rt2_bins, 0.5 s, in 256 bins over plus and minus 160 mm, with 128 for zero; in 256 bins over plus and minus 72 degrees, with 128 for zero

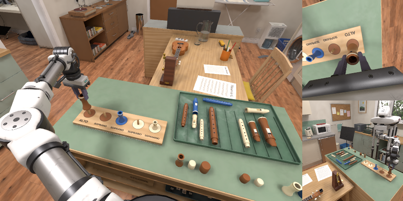R 793 376 149, 0 0 -100, 22 97 0, 34. Base. Camera 252 4 650, 72 3 -69, 5 -100 0

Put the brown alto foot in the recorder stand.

0 128 128 97 128 128 128 255 128 128 128
